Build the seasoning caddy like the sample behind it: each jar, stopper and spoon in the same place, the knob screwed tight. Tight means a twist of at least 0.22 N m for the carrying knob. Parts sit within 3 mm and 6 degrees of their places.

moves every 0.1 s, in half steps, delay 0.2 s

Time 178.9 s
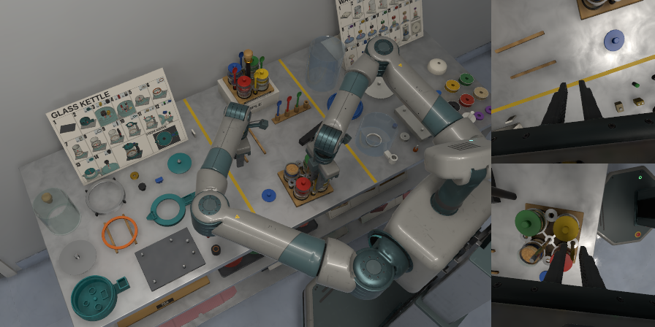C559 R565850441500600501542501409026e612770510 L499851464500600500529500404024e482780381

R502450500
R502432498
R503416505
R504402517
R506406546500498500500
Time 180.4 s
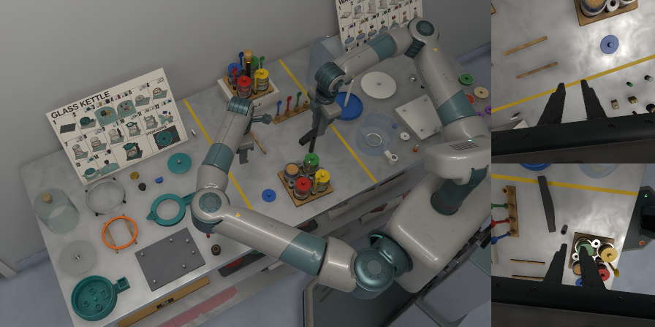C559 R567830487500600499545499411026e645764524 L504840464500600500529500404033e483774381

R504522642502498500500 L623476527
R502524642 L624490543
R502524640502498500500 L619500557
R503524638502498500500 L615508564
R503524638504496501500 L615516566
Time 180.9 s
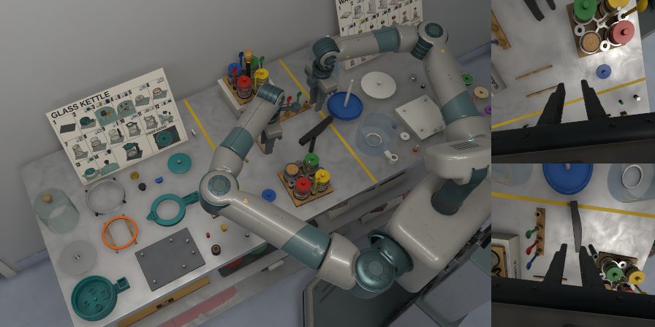C559 R568834517500600499546499411026e653769526 L528835470500600499529500404033e490770395

R503522626 L613524562
R501520609 L615532556
R500514576 L614538548
R499506541 L612542541
R497500514 L601540532
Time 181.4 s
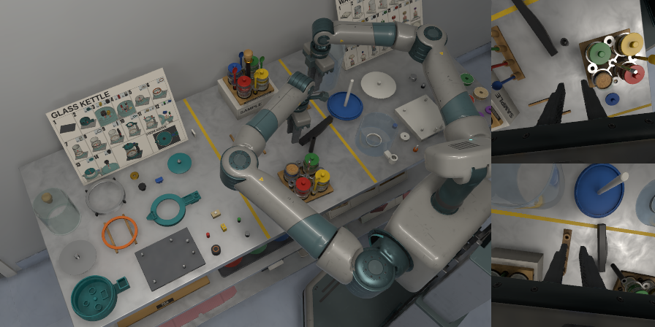C559 R569840542500600499548499412026e653774527 L551840483500600499529499404033e504773413

L585536525
L558524515
L531514507
R499498496500500500500
hold
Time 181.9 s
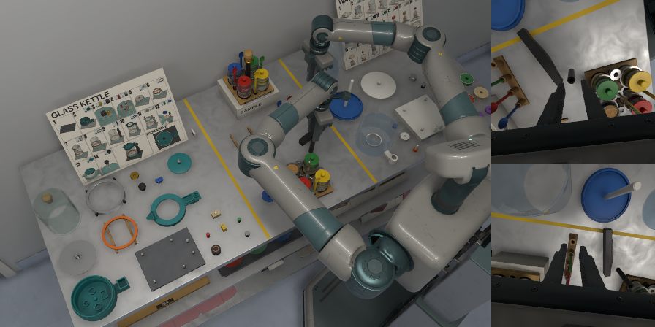C559 R568840544500600500548500412026e652774526 L567847489500600499529499404033e514777423

L500498498
R500496498
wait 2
L499498496
L497498495
hold
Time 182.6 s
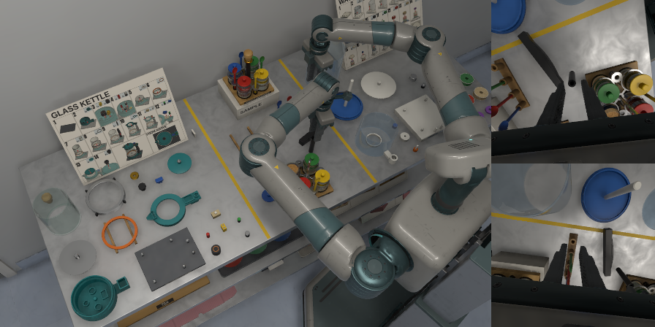C559 R568840544500600500548500412026e652774527 L567847489500600499529499404033e514777423

hold
hold
L500500498
L500510498e503500503
L500522500e505510505
L500538500
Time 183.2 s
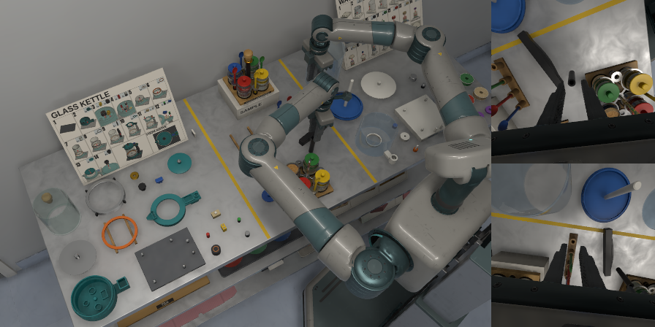C559 R568840544500600500548500412026e652774526 L567847489500600499529499404033e514777423

L500550500
L500554500
L500550498
L500538498
R501498496 L500524498
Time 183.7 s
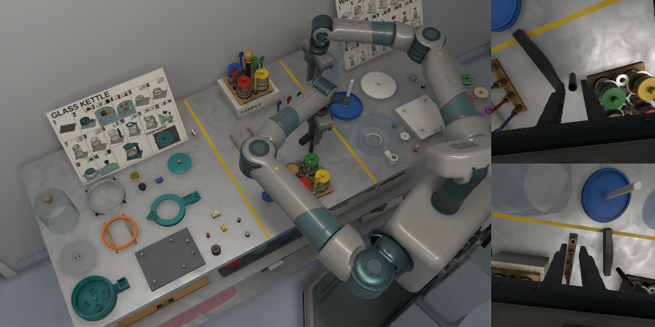C559 R568840544500600500548500412026e652774526 L567856489500600499529499404033e514782423

hold
hold
hold
L499498496500500500475
hold
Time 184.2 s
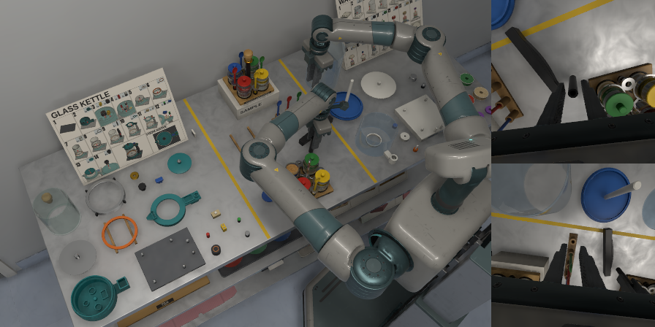C559 R568840544500600500548500412026e652774527 L567860489500600499529499404033e514784423

hold
L500498498
R498494498
R490484500
R477470503 L500496498
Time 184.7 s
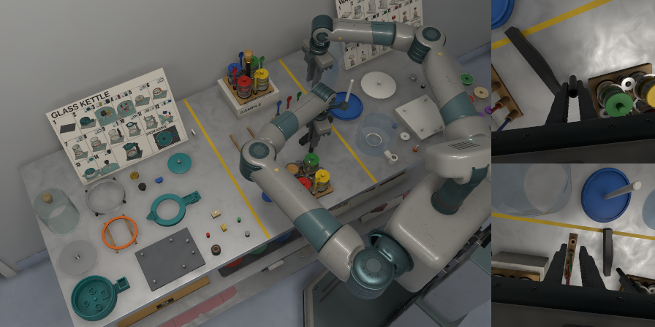C559 R568840544500600500548500412026e652774527 L567860489500600499529499404017e514784423

R454456506 L499480496
R431452507500500500503 L497458493500498500500
R407470496 L496428483500496500500
R398496482500500500495 L494404470500494500500
R414518453502500500500 L491386457500492500500
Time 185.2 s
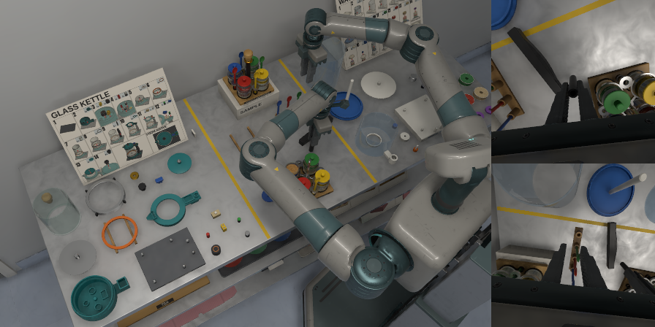C559 R558833545500600499548499412029e641771524 L567855489500600499530499405017e513781423

R440526429e447510482 L489378448500492500500
R470522422e477504493 L488374442500492500500
R488512432 L489376436500492500500
R498504454 L486386423498492500500
R501500476 L482398412498492500500
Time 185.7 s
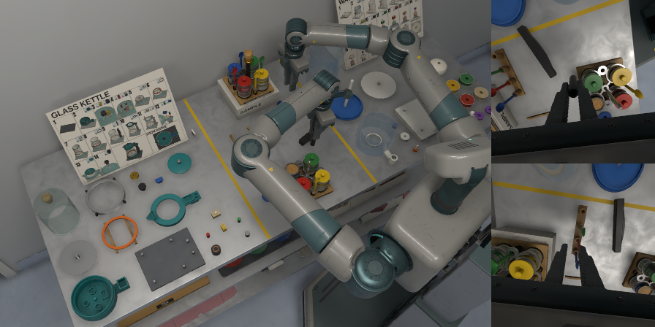C559 R546837533500600500548500412024e631771520 L564829478500600500536501407017e508767416

L477426399498492500500
L475452392498492500500
L479480401498494500500
L482496422
L490504451498498500500
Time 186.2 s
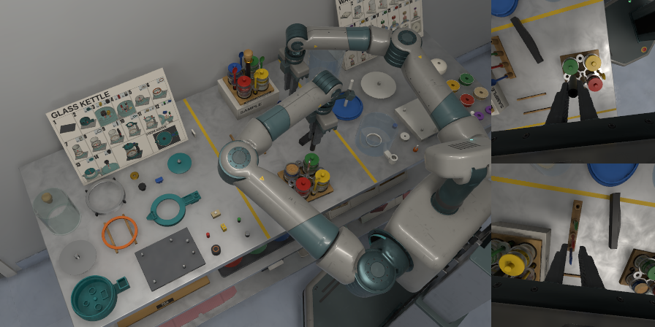C559 R546837531500600500548500412024e631771521 L560817460500600500540500409017e498758403

L495504476498498500500
hold
hold
hold
hold
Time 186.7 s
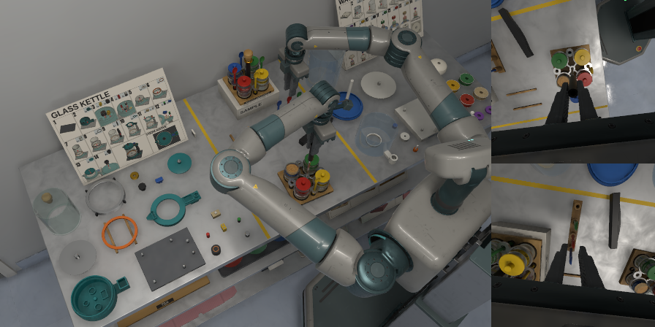C559 R546837531500600500548500412024e631771521 L559818454500600499542499409017e496758399

hold
R499498496
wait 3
L500502498
L500506498
L500510498
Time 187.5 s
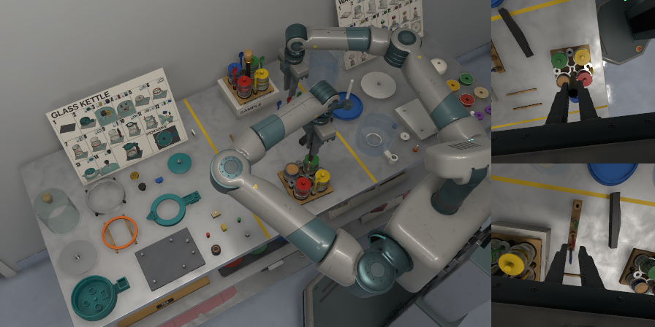C559 R546837531500600500548500412024e631771520 L559818454500600499542499409017e496758399

L500510498
L500510498
L500510498
L500510498
L500510498
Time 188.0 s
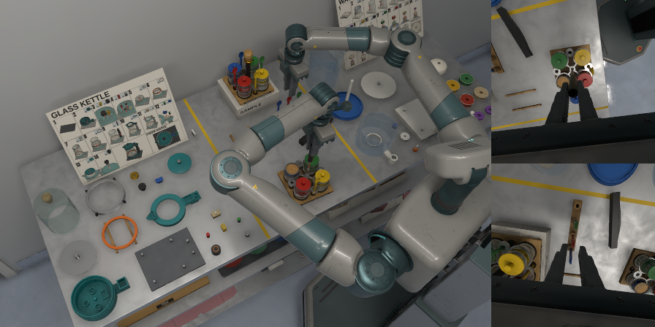C559 R546837531500600500548500412024e631771520 L559820454500600499542499409017e495760399

L501510496e498504500
L501508496
hold
hold
hold
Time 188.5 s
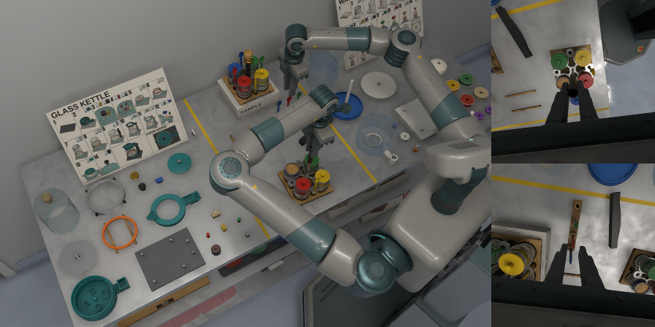C559 R546837531500600500548500412024e631771520 L559822455500600500542500409017e495760399

R501512496 L501512496
R500528498 L501530496
R500548498 L501554496
R502558498 L500574498
R502562498 L500586498
R501560496 L501590496
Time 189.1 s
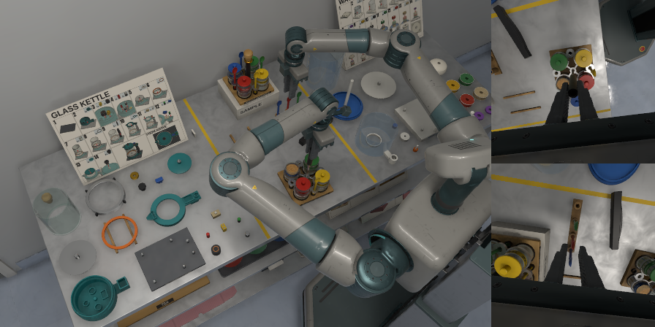C559 R546844531500600500548500412024e631775521 L559829455500600500541500409017e494765400

R500544498 L501582496
R500528498 L501570496
L501548496
R500502498500500500477 L501532496
hold
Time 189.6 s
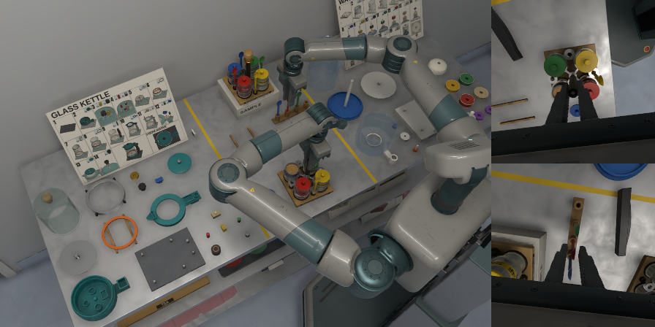C559 R546853531500600500548500412024e631779521 L559845455500600500542500409017e494775401

L501508496
R501498496
L501500496500500500515
L501500496500500500513
hold
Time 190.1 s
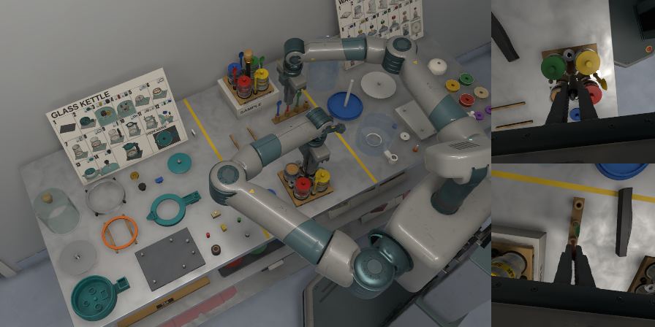C559 R546853531500600500548500412007e631780521 L559847455500600500542500409019e493777401

hold
R502496498
R500482498
R500462498
R500442498
R503432495500498500500 L500496498
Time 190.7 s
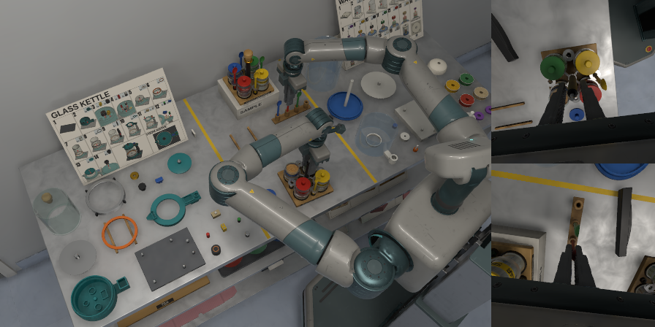C559 R546851531500600500548500412007e631779521 L559848454500600500542500409030e493777401

R519430488500492500500 L500482498
R540432478500486500500 L498462498
R561436466500480500500 L490432492500498500500e497456487
R573442459500476498500 L477416483e488446471
R566454461500478498500 L447434470500496500500
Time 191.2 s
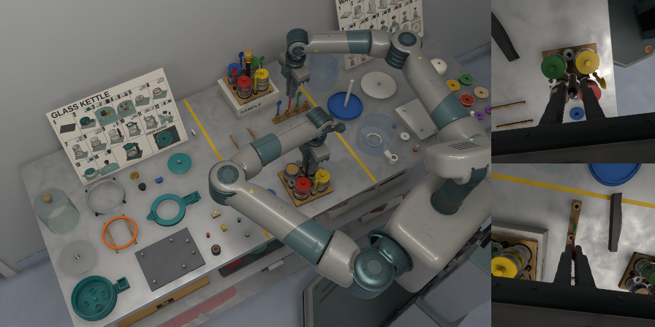C559 R551838528499600500553500415007e637772522 L558843454500600499542499409030e493774400

R552468466498482498500 L421470460500496500500
R531484478 L402518454500494500500
R515494487 L399552455
L409580458500496500500
L418592464500496500500
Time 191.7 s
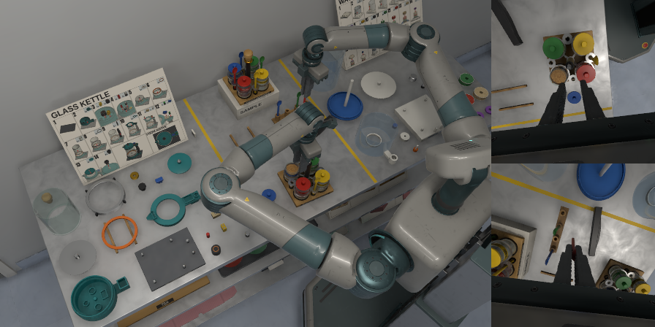C559 R560832523500600500562500422007e646769525 L543838447500600500545500410030e485772386

L429598468500496500500
L438596474500496500500e479556448
L449584481500496502500
L462568488
L477542491
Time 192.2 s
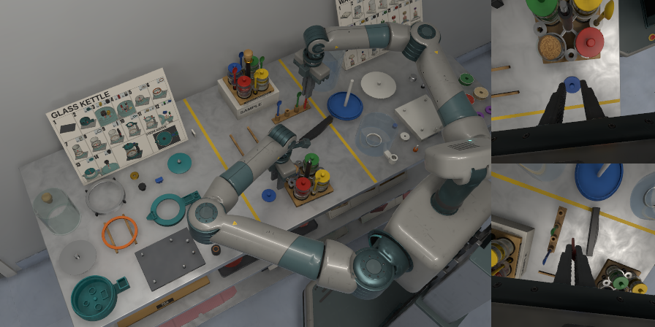C559 R561832522500600500562499422007e646769525 L529858441501600500547499412030e479784373

hold
hold
L500500498
hold
hold
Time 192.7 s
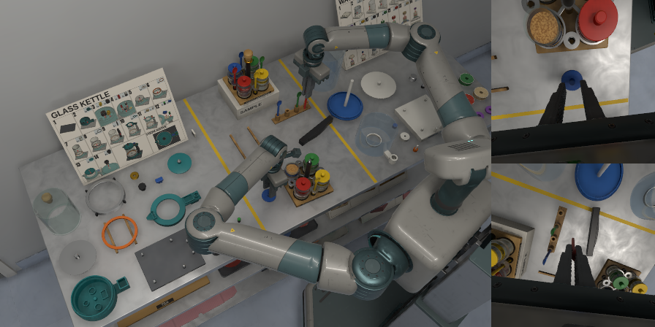C559 R561832522500600500562499422007e646769525 L526863441500600500547500412030e479787371

hold
L500508500
L500520500
L500534500
L500540500
L500534500
L502524500
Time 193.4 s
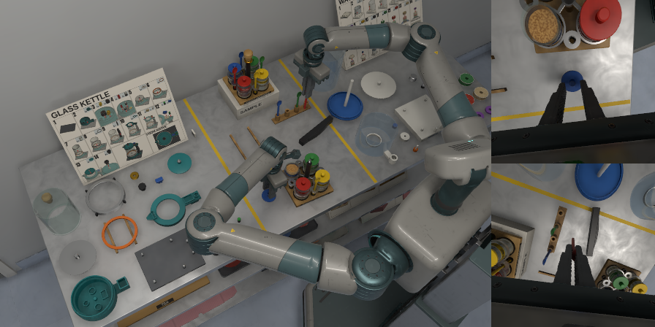C559 R561832522500600500562499422007e646769525 L525868441500600499547499412030e479790371

hold
hold
hold
L500498498500500500477
hold
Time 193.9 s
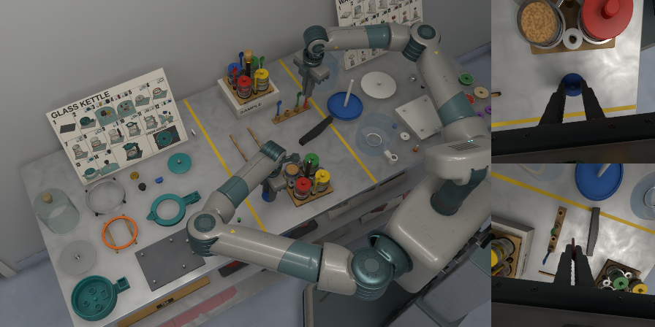C559 R561832522500600500562499422007e646769525 L525871441500600499548500412030e479792371

hold
hold
L500496498500498500500
L502482500500496500500
L502464500500492500500
L505440503500480500500
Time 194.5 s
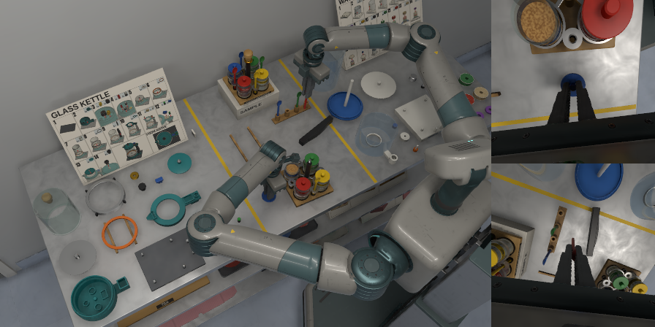C559 R561832523500600500562499422007e646769525 L525871441500600499548499412013e479791371

L511424506500470500500
L516414512500462500500
Re496502499 L523412517500458500500e509450526
L534418524500458500500e514450540
L542426532500456500500e518456549
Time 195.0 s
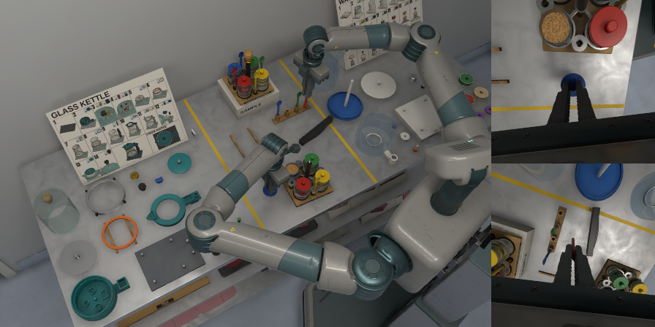C559 R561832522500600500562499422007e646769525 L527858442500600500562500422013e479784373

L553440540500456500500e524466560
L559460548500456500500e530478570
L566482553500458500500e538488580
L566498555500460500500e538498578
L559512548500464500500e536506569
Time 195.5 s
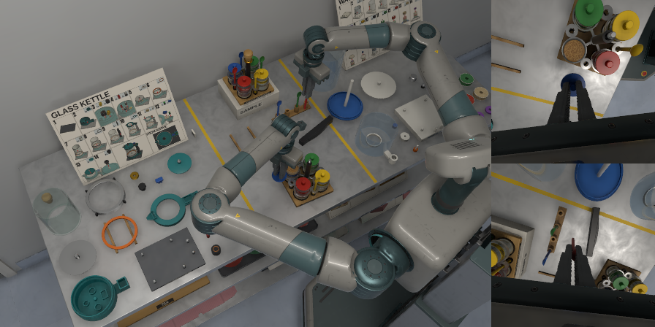C559 R561832523500600500562499422007e646768525 L537845451500600499585499447013e485776385

R500496498 L547514537502470500500
L530512521502480500500
L516506510
hold
hold
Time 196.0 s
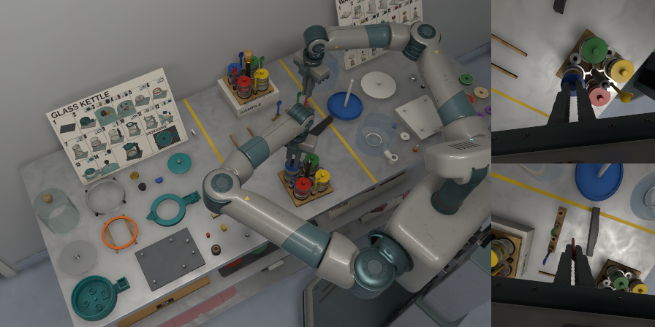C559 R561832523500600499562499422007e646768525 L546847459500600499593500464013e490777396

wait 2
L498502498
L498504500
L498508500
L498510500
L500510498
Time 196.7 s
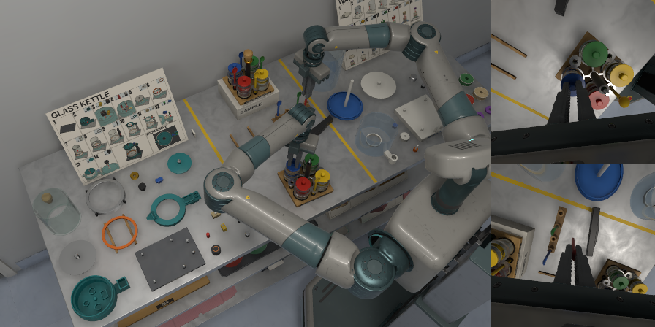C559 R561832523500600499562499422007e646769525 L546848459500600500594500465013e490778396

L500510498
L500510498
L500510498
L500510498
L500510498
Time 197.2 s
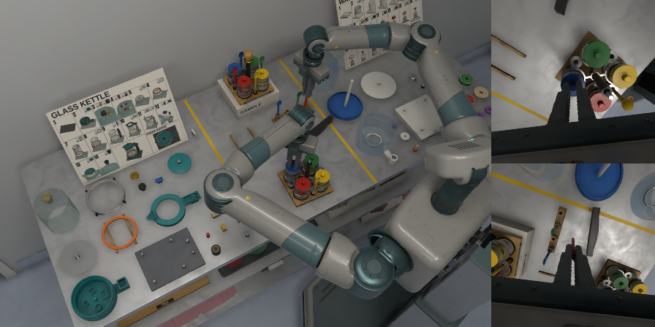C559 R561832523500600499562499422007e646769525 L546851459500600500594500465013e490779396

hold
hold
hold
L500498498
hold
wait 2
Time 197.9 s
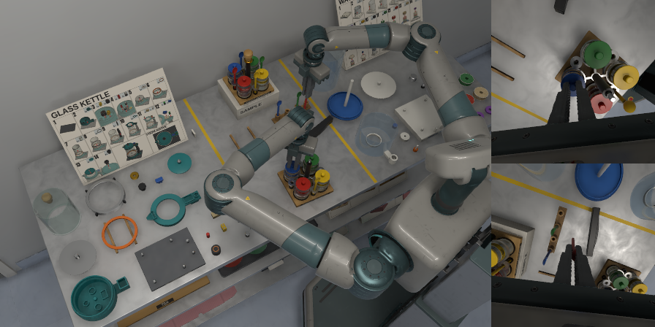C559 R561832523500600499562499422007e646769525 L546852459500600500594500465013e490780396

L500498498500500500515
L500498498500500500512
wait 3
L500488498
L500476498500496500500
L492454498500490500500
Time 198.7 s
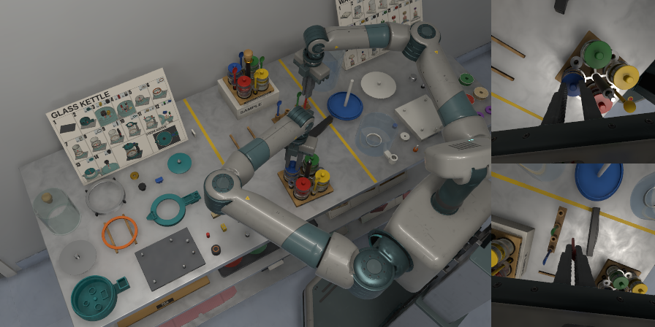C559 R561832523500600499562499422007e646769525 L546852459500600499594500465025e490780396

L480436500500484500500
L450442505500480500500
L422466512500476500500
L409504515500474500500
L411534515500476500500
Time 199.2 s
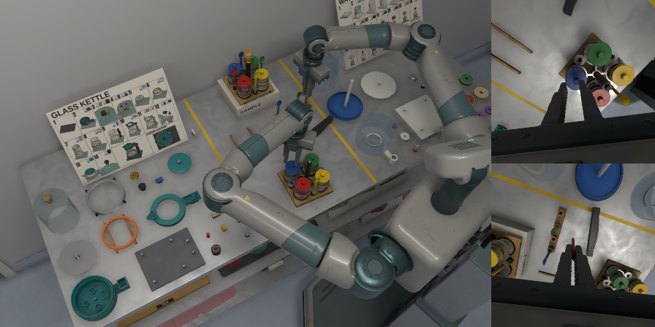C559 R561832523500600499562499422007e646768525 L542843460500600499596500473025e488774393

L430548511502480500500
L451546508502486500500
L473532502
hold
L496504499500498502500
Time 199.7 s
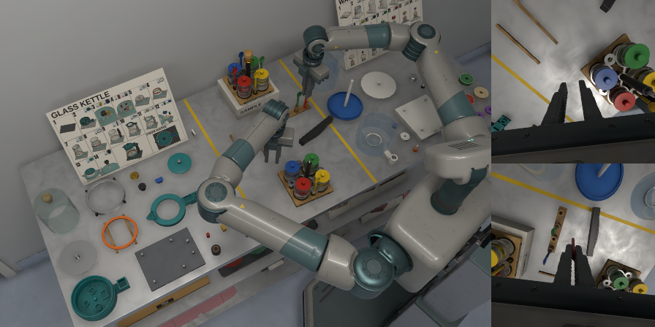C559 R561832523500600499562499422007e646769525 L526849463501600500599499488025e486779388

L500500498
hold
hold
hold
hold
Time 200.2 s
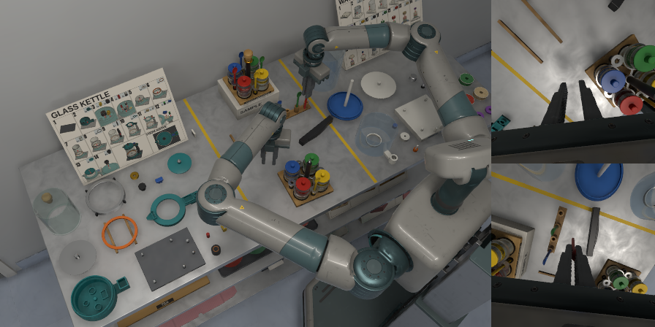C559 R561832523500600499562499422007e646768525 L525851463500600499599500489025e486780388

B501505498
B502514493
B504526487
B505538482
B507549478
R497496495502500500500 B508557474
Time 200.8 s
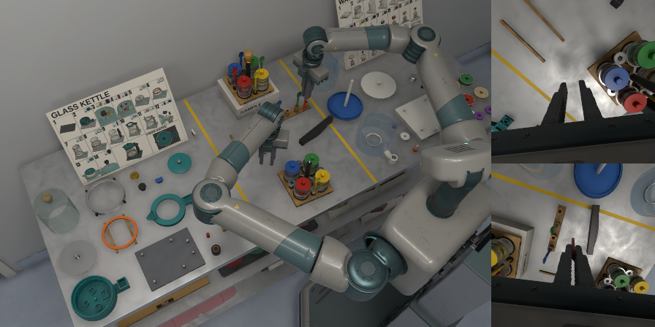C559 R558832520500600499560499420007e643768519 L521850462500600499599500486025e478780387

B510562470
B510566468
B510567468
B510566469
B510563470
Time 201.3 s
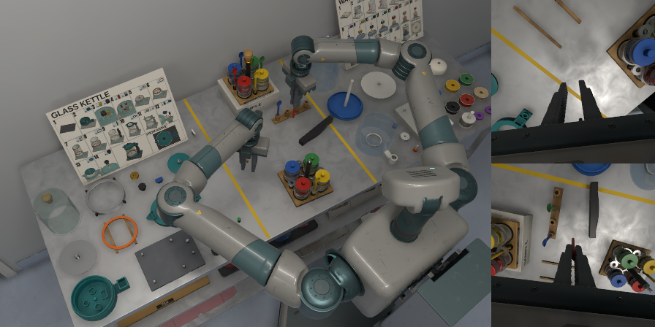C559 R547832510500600500551500414007e632768500 L504851456500600499597500475025e454780387

B509557472
B507549476
B506539482
L506496500500500500500 B504528487
B502516492
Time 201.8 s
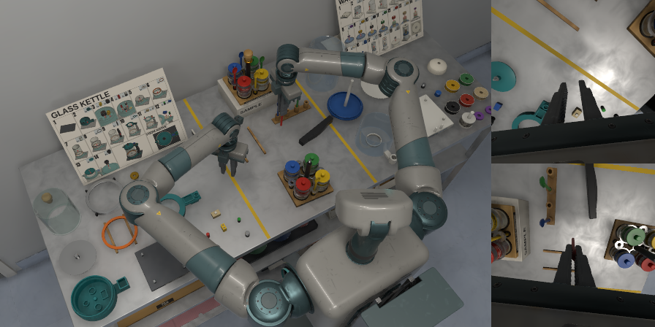C559 R536832502500600500543500410007e620768485 L488851452500600500594500467025e433780388

R506500500
hold
hold
L500500498
hold
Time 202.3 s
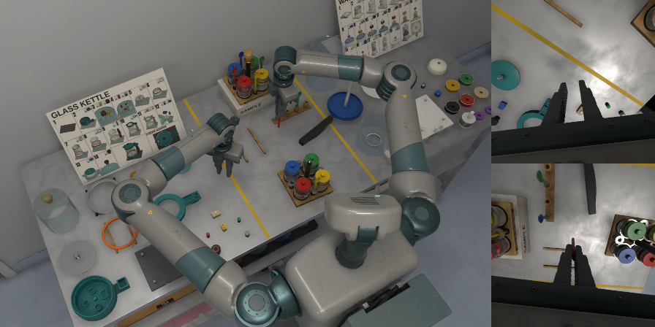C559 R536832501500600500542500409007e619768482 L487850452500600500594500465025e430780389

hold
hold
hold
R497492480 L482498501500498500500
R493488458 L460498503500496500518
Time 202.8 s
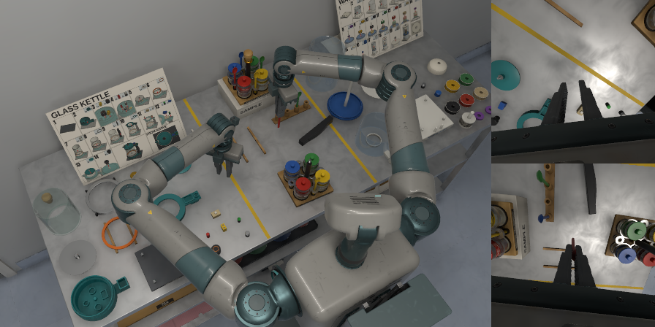C559 R535832501500600500542500409007e619769482 L487851452500600500594499465025e430780389

R484484426 L426496506500494500500
R477484399 L400494509500492500500
R472488379 L378494514500490500500
R474494369 L368494514500488500500
R484500362 L364496516502488500500
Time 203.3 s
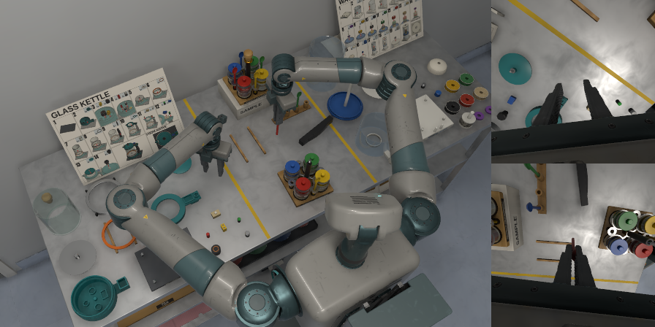C559 R532830487500600501542501409007e617767482 L472850454501600499595499469043e425780383

R498502360 L362498516502488502500
R518506361e490490498 L362500516502488502500
R538512369 L362502514500488502500
R561526390 L364508514500488502500
R576540416 L364516514500488502500
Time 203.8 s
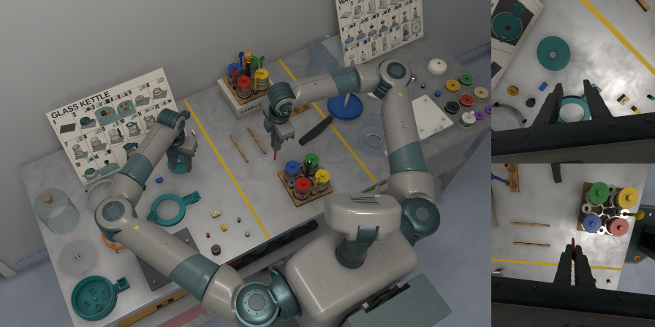C559 R532830459500600501542501409007e614764482 L444850458501600499597499478043e420781376

R577546450 L366526516502488502500
R565544476 L370534516502488502500
R544528491 L376546516502488502500
L386552513500490502500
L404552511500490502500
